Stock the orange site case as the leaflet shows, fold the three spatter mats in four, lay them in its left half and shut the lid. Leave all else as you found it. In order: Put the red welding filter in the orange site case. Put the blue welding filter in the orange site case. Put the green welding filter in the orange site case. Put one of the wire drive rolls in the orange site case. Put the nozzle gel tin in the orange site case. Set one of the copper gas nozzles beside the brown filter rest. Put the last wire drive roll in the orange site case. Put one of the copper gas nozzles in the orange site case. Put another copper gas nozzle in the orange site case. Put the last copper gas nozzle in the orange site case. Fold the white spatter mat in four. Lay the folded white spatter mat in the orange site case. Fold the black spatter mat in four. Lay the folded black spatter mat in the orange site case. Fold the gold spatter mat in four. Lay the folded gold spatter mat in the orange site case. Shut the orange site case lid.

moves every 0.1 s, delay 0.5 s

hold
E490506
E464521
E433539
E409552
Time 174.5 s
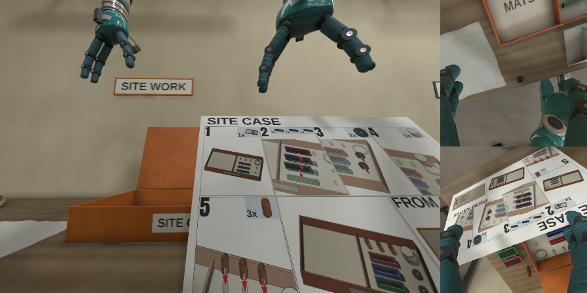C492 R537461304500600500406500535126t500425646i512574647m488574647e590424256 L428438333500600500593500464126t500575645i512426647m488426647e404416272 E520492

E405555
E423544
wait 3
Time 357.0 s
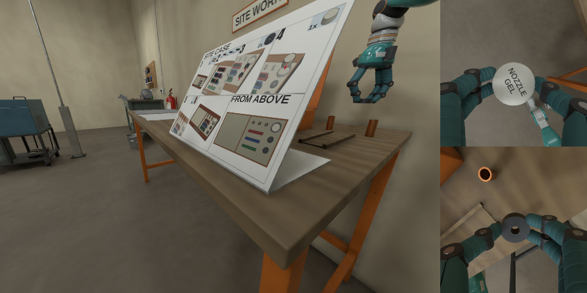C518 R615498371500600500600500502028t500478645i512522646m488523646e612440297 L407468283494593536599500516044t500532646i512471646m488470646e373451208 E466518

R460502512500486501500
R461503515500486501500
R461503516500486500500
R462504517500487500500
R465506517500489500500
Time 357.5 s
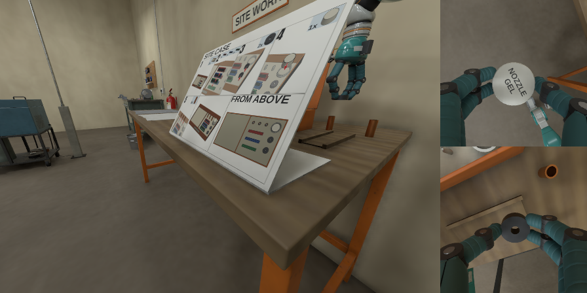C518 R593496369500600500596500528028t500478645i512522646m488523646e613440297 L407468283494593536599500516044t500532646i512471646m488470646e373451208 E466518

R472509518500493500500
R479510518500496500500
R486509515
R492507511
R496504506
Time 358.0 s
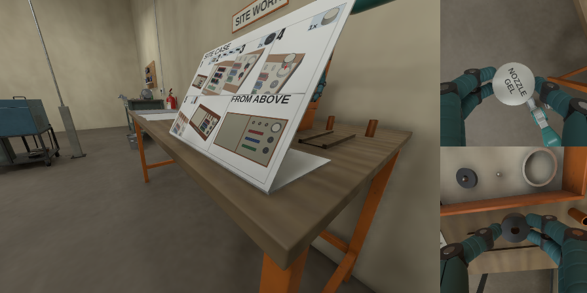C518 R572498378500600500586500552028t500478645i512522646m488523646e604443309 L407468283494593536599500516044t500532646i512471646m488470646e373451208 E466518

hold
hold
hold
R498502501
R495506502
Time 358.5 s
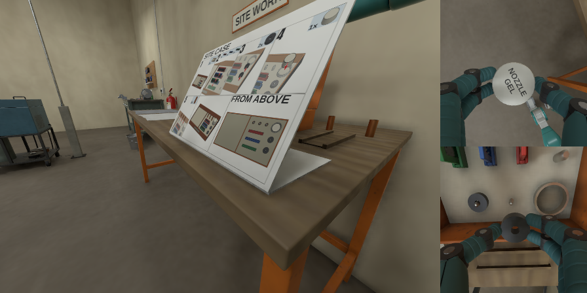C518 R563503386500600499583500556028t500478645i512522646m488523646e596447319 L407468283494593536599500516044t500532646i512471646m488470646e373451208 E466518

R493510504
R494513504
R496515503
R498516501
R499514500
R500512500
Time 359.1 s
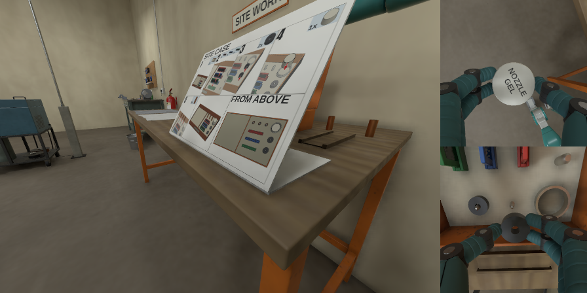C518 R562504386500600500583500556028t500478645i512522646m488523646e594448320 L407468283494593536599500516044t500532646i512471646m488470646e373451208 E466518

R500509500
R500506500
R500503500
hold
hold
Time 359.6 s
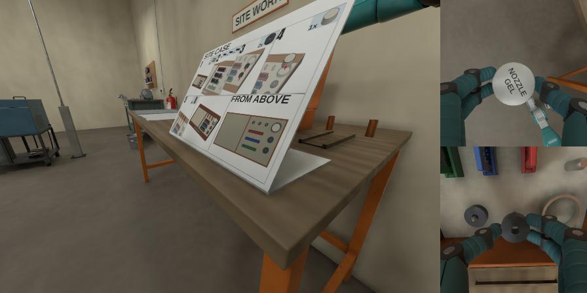C518 R560512388500600500583500556028t500478645i512522646m488523646e593450321 L407468283494593536599500516044t500532646i512471646m488470646e373451208 E466518

R500500500
R500501500t500511497i500490496
R500503500
R500504500
R500504500
R500504500
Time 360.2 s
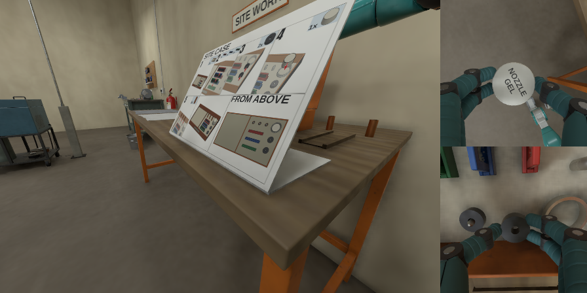C518 R560515388500600500583500556028t500478645i512522646m488523646e593451322 L407468283494593536599500516044t500532646i512471646m488470646e373451208 E466518

R499504500
R499503500
R500503499
R501504499
R501504500
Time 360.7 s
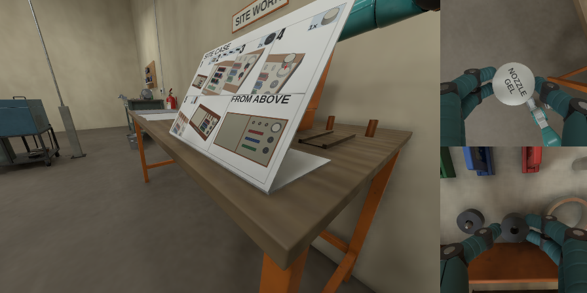C518 R560517388500600500583500556028t500477645i512522646m488522646e593451322 L407468283494593536599500516044t500532646i512471646m488470646e373451208 E466518

R500504500
R500504500
R500504500
R500503500
R500503500
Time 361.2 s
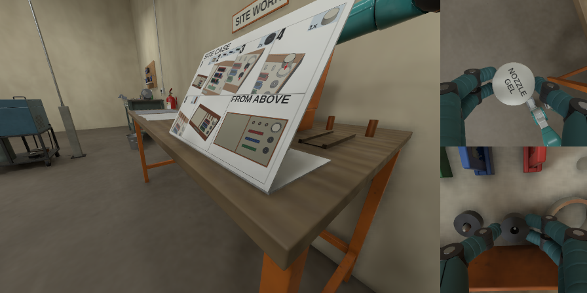C518 R560519388500600500583500556028t500477645i512522646m488522646e593452322 L407468283494593536599500516044t500532646i512471646m488470646e373451208 E466518

R500504500
R500504500
R500503500
R500503500
R500500500
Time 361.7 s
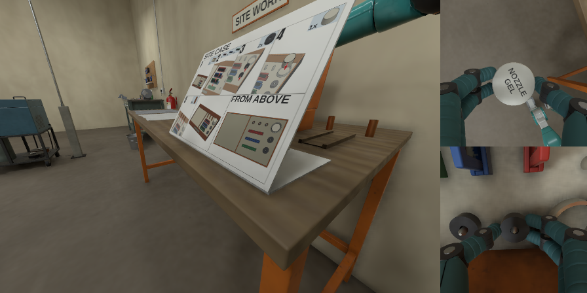C518 R560521388500600500583500556028t500477645i512522646m488522646e593453322 L407468283494593536599500516044t500532646i512471646m488470646e373451208 E466518

hold
hold
hold
Ri500492498
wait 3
Rm500492498
Rt500506498i500496499m500496499
Rt500499500i500501500m500501500
R500500500t500498500i500502500m500502500
Rt500497500i500503500m500503500
Rt500497500i500503500m500503500
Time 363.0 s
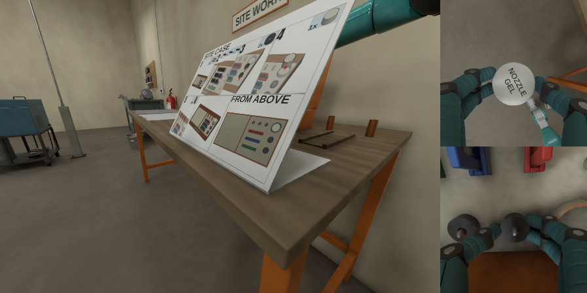C518 R560522388500600500583500556029t500476645i512523646m488523646e593453322 L407468283494593536599500516044t500532646i512471646m488470646e373451208 E466518

hold
Ri500501500
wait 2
R500491500
R500481500
R500469500t500499500
R500462499i500501500m500501500
R499460499501500501500m500501501
R498462498503500502500i500501501
R496467495505500503500
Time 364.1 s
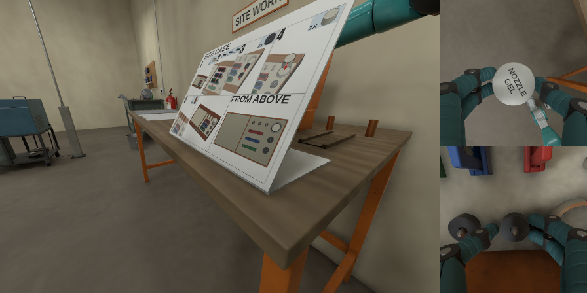C518 R560521388500600500583500556036t500472645i512526646m488526646e593453322 L407468283494593536599500516044t500532646i512471646m488470646e373451208 E466518

R494471492508500505500
R493474490510500507500t500501500
R492475489511500508500i500499500m500499500
R491476489511500509500
R491476490511500509500
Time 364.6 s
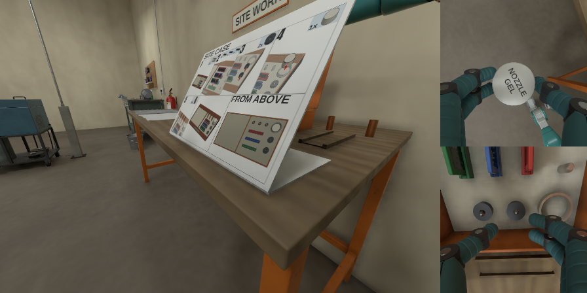C518 R560502387498600502583500556038t500472645i512527646m488527647e594448320 L407468283494593536599500516044t500532646i512471646m488470646e373451208 E466518

R492479490510500507500
R493483491508500506500
R495487494506500505500
R496491496505500504500
R498495498
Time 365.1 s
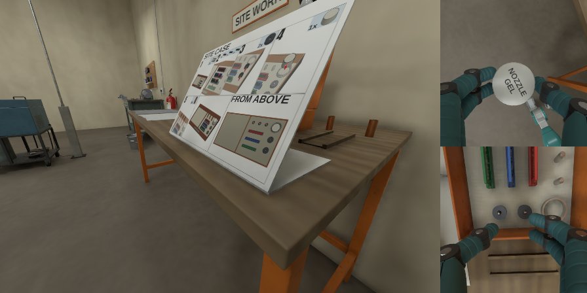C518 R555487383486597521583500556037t500472645i512527647m488527647e604442309 L407468283494593536599500516044t500532646i512471646m488470646e373451208 E466518

hold
hold
hold
hold
L500499500
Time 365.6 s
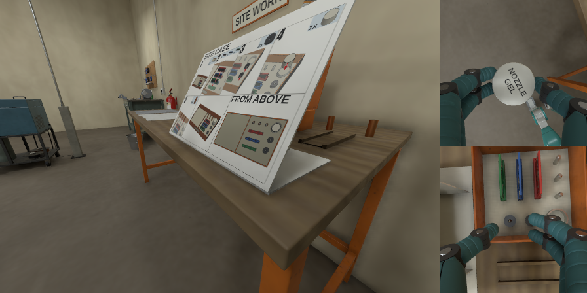C518 R551478379476591535583500556037t500472645i512527647m488526647e610439301 L407468283494593536599500516044t500532646i512471646m488470646e373451208 E466518

R500496500e500496500 L500495500e501497501
R500488500e500487498 L501487499e501492501
R501480499501500501500e500478497 L501480499501500501500e502485501
R501474499e501475497 L500474499e503480500
R501470500e500473498 L500470499e504476499
R500473500e500474499 L501472499500500500500e505475498
R500475499500500500500e501476499 L501475499e505475496
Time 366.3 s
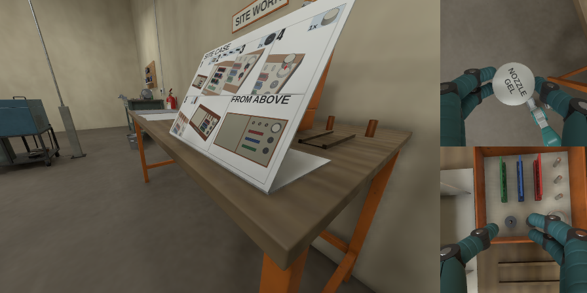C518 R551478379476590535583500556037t500472645i512527647m488526647e610439300 L407468283494593536599500516044t500532646i512471646m488470646e373451208 E466518

R501476499e502477498 L500476499501500501500e505474493
R501478499501500500500e502479499 L500478499e505475492
R500478499e502482500 L501478500e506475493
R500479500e502484501 L501479500e507476493
R500481500e501486502 L500479500e508476491
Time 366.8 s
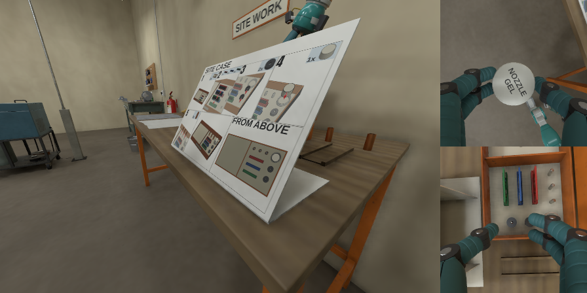C518 R553476377475590536583500556037t500472645i512527647m488526647e611438298 L408465281493593537599501516044t500532646i512471646m488470646e376452207 E466518

R500482500e500489503 L500481500e509477491
R499486501e499494505 L499486501500500499500e510480491
R498493501499500499500e497499506 L499494502499500499500e511483490
R498502502498500499500e496505507 L498502503498500499500e509491494
R499506502498500499500 L498505502
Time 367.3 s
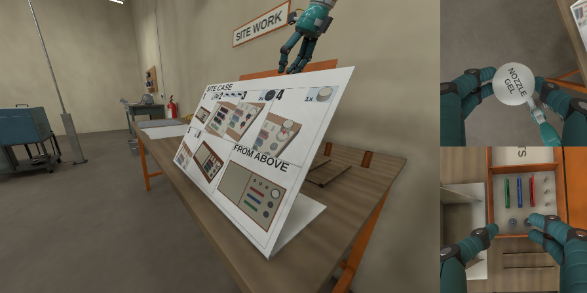C518 R554478376475589537583500556037t500472645i512527647m488526647e613442296 L409467279492592538599502516044t500532646i512471646m488470646e380453202 E466518

L499505501
hold
hold
hold
R500499500 B501502496
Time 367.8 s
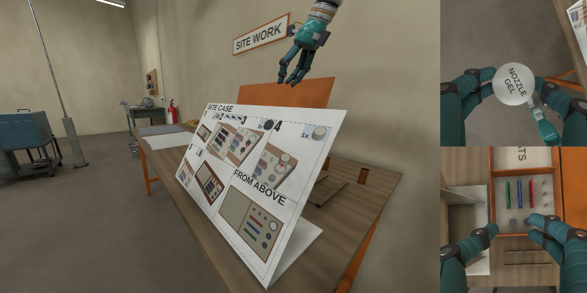C518 R554486375475590536583500556037t500472645i512527647m488526647e612454298 L409476279493593537599501516044t500532646i512471646m488470646e386457197 E466518

B503507488
L499499500 B507514478
B510520467
B513525458
B515529452
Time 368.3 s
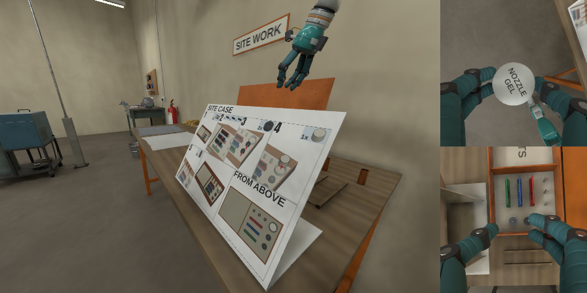C518 R554487376476591535583500556037t500472645i512527647m488526647e612455299 L409477279494593536599500516044t500532646i512471646m488470646e386458197 E466518

B517532447
B518533444
B518533443
B517533445
B516530449
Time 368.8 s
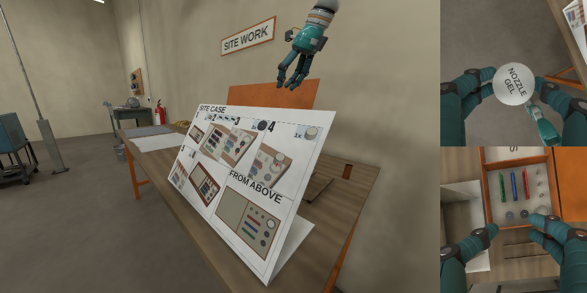C518 R554488376476591535583500556037t500472645i512527647m488526647e612455299 L409477279494593536599501516044t500532646i512471646m488470646e386458197 E466518

Lt500482495i500511497m500511498 B514526455
B511522463
B508517472
B505511482
B503505492
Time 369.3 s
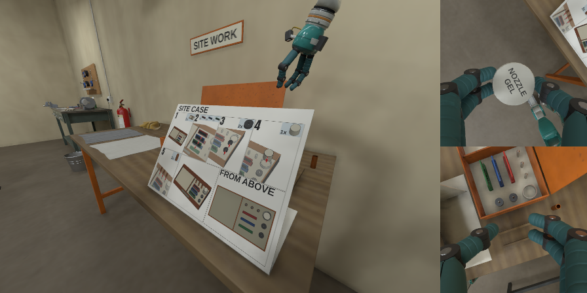C518 R554487376476591535583500556037t500472645i512527647m488526647e612455296 L409477279494593536599500516044t500532646i512471646m488470646e384458199 E466518

B503503495
B506505489
B511510479
B516516469
B521520461
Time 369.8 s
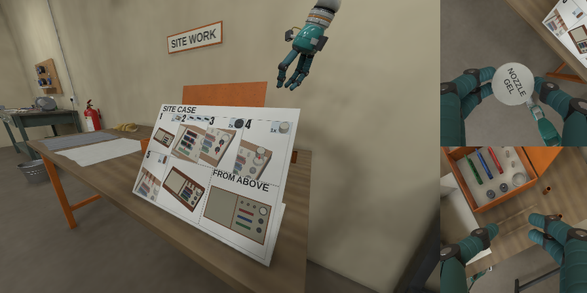C518 R554487376476591535583500556037t500472645i512527647m488526647e612455299 L409477279494593536599500516044t500531645i512470646m488469647e386458197 E466518

B525524454
B529526447
B532529441
B535531437
B537533433
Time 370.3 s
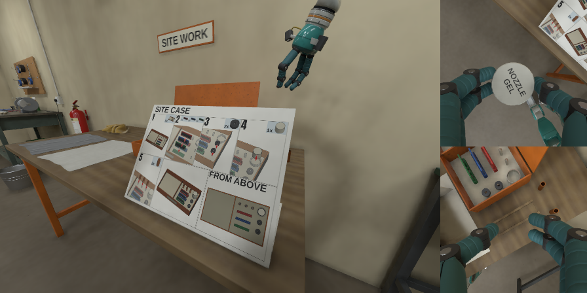C518 R554487376476591535583500556037t500472645i512527647m488526647e611455299 L409477279493593536599501516044t500531645i512470646m488469647e385458197 E466518

B538534430
B539534428
B540535428
B540535429
B538534430
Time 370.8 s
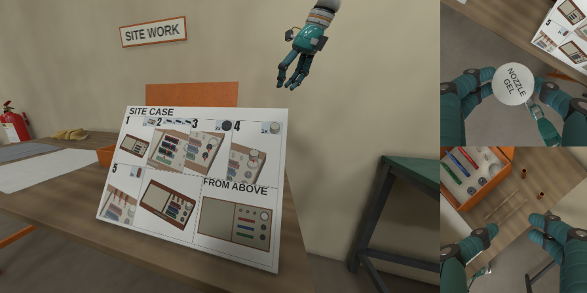C518 R554487376476591535583500556037t500472645i512527647m488526647e611455297 L409477279494593536599501516044t500531645i512470646m488469647e383458201 E466518

B536532433
B534530438
B531528443
B528525449
B524522455
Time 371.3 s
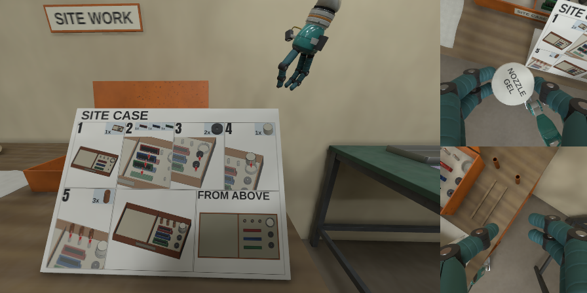C518 R554487376476590535583500556037t500472645i512527647m488526647e612455299 L409477279494593536599501516044t500531645i512470646m488469647e386458197 E466518

B520518463
Lt500483495i500512497m500513497 B515514471
B510510480
B505506489
B504504494
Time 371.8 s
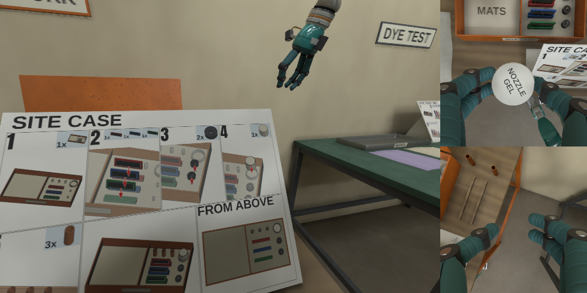C518 R554487376476591535583500556037t500472645i512527647m488526647e612455299 L409477279494593536599500516044t500531645i512470646m488469647e386458197 E466518

B512507488
B525514474
B537520460
B546525450
B550527446
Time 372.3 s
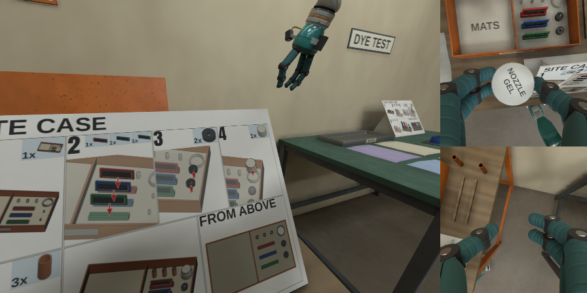C518 R554487376476591535583500556037t500472645i512527647m488526647e612455299 L409477279494593536599500516044t500531645i512470646m488469647e386458197 E466518

B549527448
B543524454
B533518464
B520511478
hold
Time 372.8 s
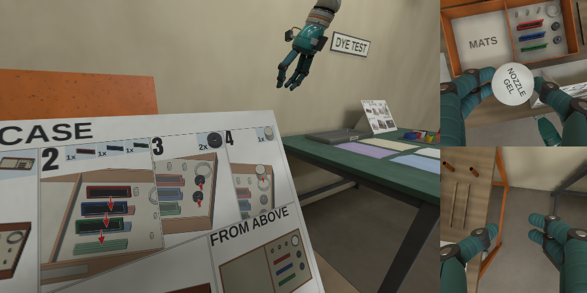C518 R554487376476591535583500556037t500472645i512527647m488526647e612455299 L409477279494593536599501516044t500531645i512470646m488469647e386458197 E466518

hold
hold
hold
hold
hold
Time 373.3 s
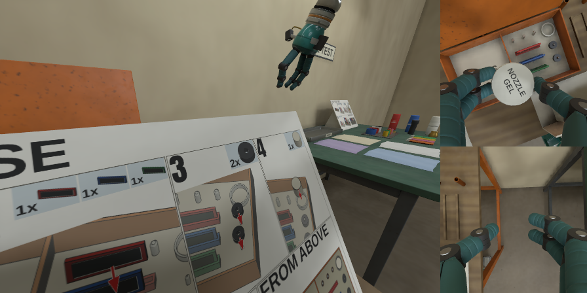C519 R554487376476591535583500556037t500472645i512527647m488526647e613455298 L409478279494593536599500516044t500531645i512470646m488469647e386458198 E466518

hold
hold
hold
hold
R492505500 L503505504
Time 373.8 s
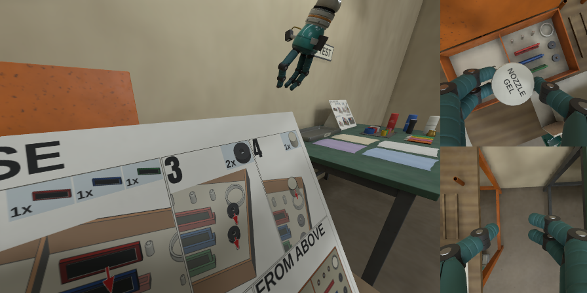C518 R554487376476591535583500556037t500472645i512527647m488526647e612455299 L409477279494593536599501516044t500531645i512470646m488469647e386458197 E466518

R483510499 L506511508500501500500
R474516498501500501500 L510518514500502500500
R467520498502500501500 L512522518500502500500
R464522497 L513524519500503500500
R463522497501500501500 L513525518
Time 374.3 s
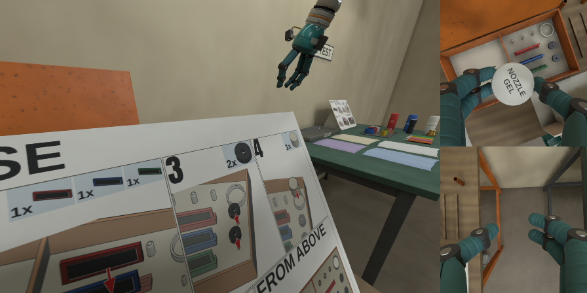C518 R554487376476591535583500556037t500472645i512527647m488526647e612455299 L409477279494593536599501516044t500531645i512470646m488469647e386458197 E466518

R463522497502500501500 L514525518501502500500
R463522497502500501500 L514525519501503500500
R464522497 L513524519
R464523497501500501500 L513525519500502500500
R463522498502500502500 L514525519500503499500
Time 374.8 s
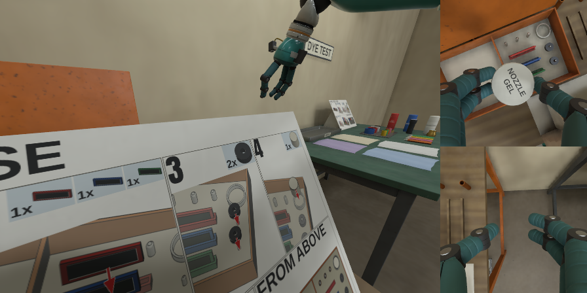C518 R539496375475590536583500556037t500472645i512527647m488526647e607460304 L414487287495593536599501512044t500531645i512470646m488469647e387463203 E466518

R463522498 L514524519501503499500
R464523498502500501500 L513524518501502500500
R465523499i500499500m500499500e475513509 L513525518500502500500
R468526501501501501500t500501500 L512525519500502500500
R470528504502501501500 L511525519501502500500
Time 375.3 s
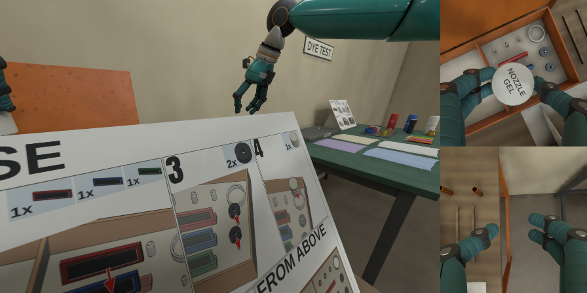C518 R521507374474589538583500556037t500472645i512527647m488526647e596469311 L421499296496593537600501509044t500531645i512470646m488469647e391470212 E466518

R473531507502500501500 L511525519501502500500
R474532508502500501500i500499500m500499500 L510526519500502500500
R474532509502500501500 L509526520500502500500
R475532509502500502500 L509526519501502500500
R478528508 L508523517501502500500
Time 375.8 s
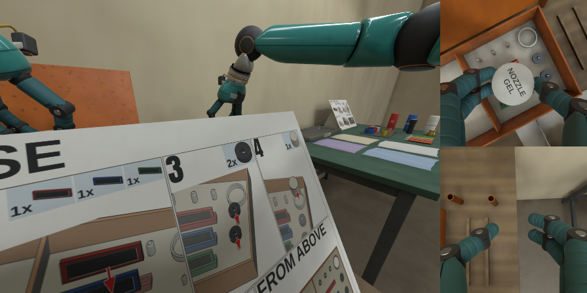C518 R500521374472587541583500556036t500473645i512526647m488526647e582477317 L429514307499593537600500504044t500531645i512470646m488469647e396477220 E466518

R481524506502500501500 L506519514
R485517504 L505513510
R490513503e488504499 L504510507500501500500
R495506502e494500499 L502505504
hold
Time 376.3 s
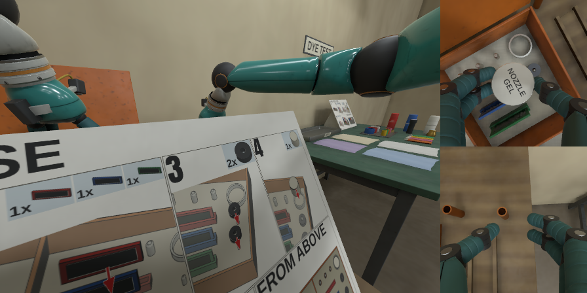C518 R486538378470585544583500556034t500473645i512525647m488525647e568488318 L435529318500593537600500500044t500531645i512470646m488469647e404483228 E466518

hold
hold
L500500500
Le498491500
Le496480501
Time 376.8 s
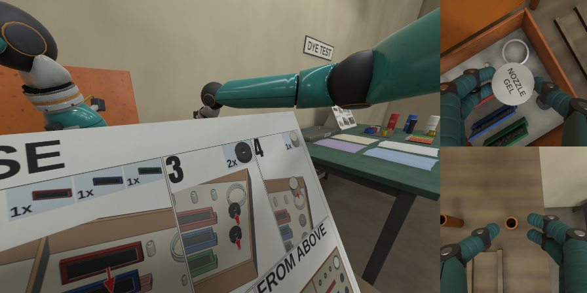C518 R479547381470584545583500556034t500473645i512525647m488525647e560492317 L437536323501593537600500498044t500531645i512470646m488469647e408486231 E466518

Le496474501
Le498474502
Le500474502
L501499500e501475503
Le503475503
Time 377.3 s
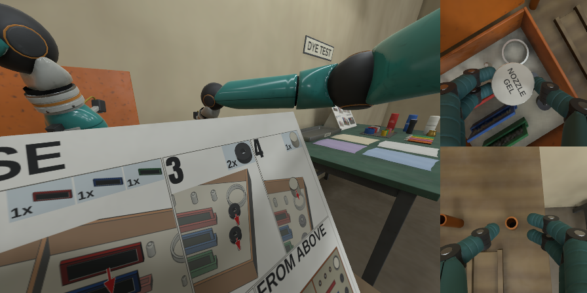C518 R479547381470584545583500556034t500473645i512525647m488525647e560492317 L437536323501593537600500498044t500531645i512470646m488469647e408485231 E466518

Le503480502
hold
hold
hold
hold
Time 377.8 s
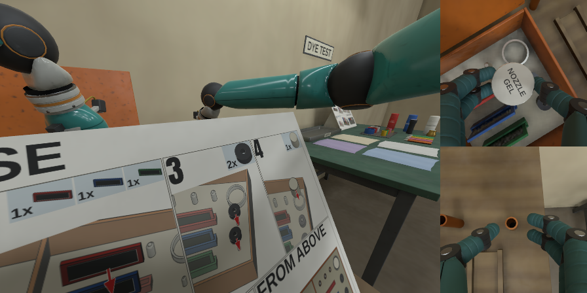C518 R479547381470584545583500556034t500473645i512525647m488525647e560492317 L437536323501593538600500498044t500531645i512470646m488469647e407471232 E466518

hold
R500500500e500495501
Re500487503
Re500481504
Re499480504
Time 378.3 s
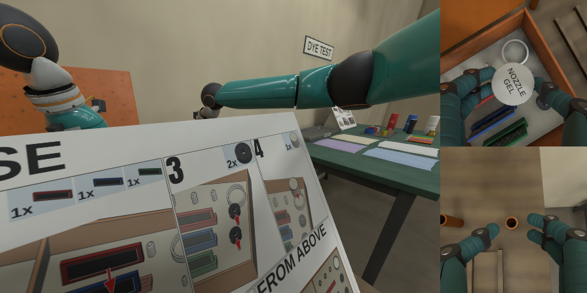C518 R479547381470584545583500556034t500473645i512525647m488525647e560492317 L437536323501593537600500498044t500531645i512470646m488469647e408466233 E466518

Re498480503
Re497480503
Re496480502
R501500500e495481502
Re495480501
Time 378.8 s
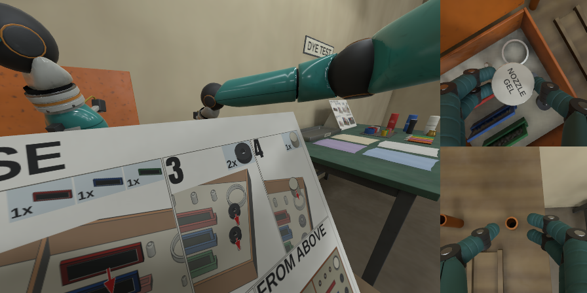C518 R479547381470584545583500556034t500473645i512525647m488525647e560487318 L437536323501593537600500498044t500531645i512470646m488469647e408466233 E466518

Re494484501
hold
hold
R499502501 L500501505
R497504502 L501504510
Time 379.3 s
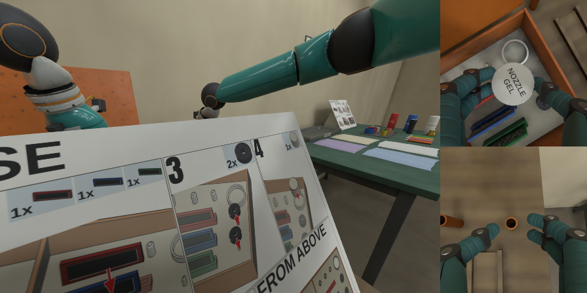C518 R479547381469584545583500556034t500473645i512525647m488525647e559477320 L437536323501593537600500498044t500531645i512470646m488469647e408466233 E466518

R495508502 L502507516
R495510502i500499500m500499500 L501508520501499500500
R495511502t500501500 L501509522
R496511502501501500500 L501510521
R497512501 L501513516
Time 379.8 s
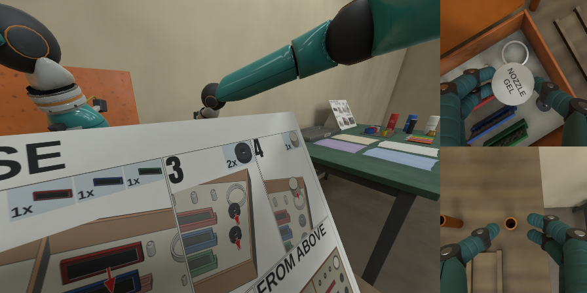C518 R478548381469584545583500556034t500473645i512525647m488525647e557473320 L437536324501593537600500498044t500531645i512470646m488469647e409467234 E466518

R498512501 L501517510
R499511501m500501500 L500518505
R500509500 L500516502
R500506500 L500513500t500484496m500514497
R500504500 L500509500
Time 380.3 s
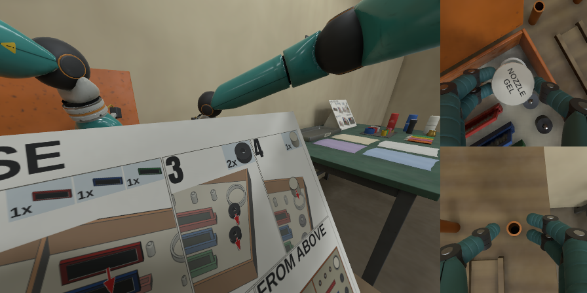C518 R476553382470584545583500555033t500474645i512524647m488524647e553477319 L438542335501593538600500498044t500531645i512470646m488469647e418472241 E466518

R500503500 L500504500
hold
hold
hold
L500501500
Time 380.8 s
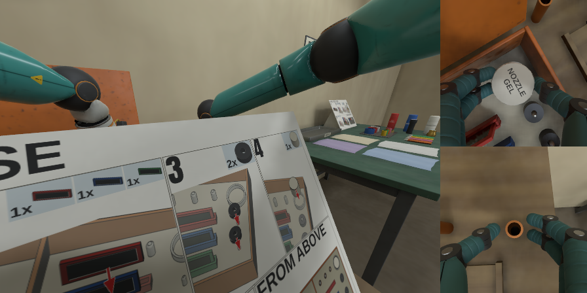C518 R475558382470584546583500555033t500474645i512524647m488525647e551480319 L438550337501593538600500498044t500531645i512470646m488469647e423479243 E466518

L500502500
L500503500
L500504500
L500504500
L500503500
L500503500
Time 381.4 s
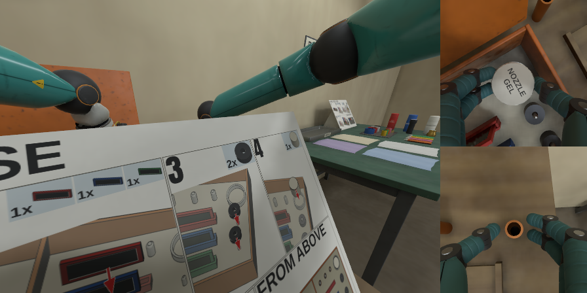C518 R476559382470584546583500555033t500474645i512524647m488525647e551481319 L438551337501593538600500498044t500531645i512470646m488469647e423479243 E466518

L500504500
L499504500
R500500500 L500503500
L500503500
L500504500
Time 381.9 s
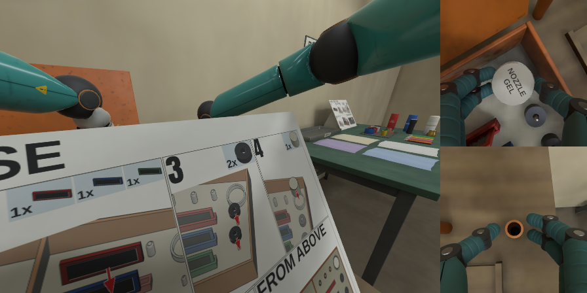C518 R476559382470584546583500555033t500474645i512524647m488525647e551481319 L439553337501593538600500498044t500531645i512470646m488469647e424481243 E466518

L500504500
L500504500
L500503500
L500503500
L500505500
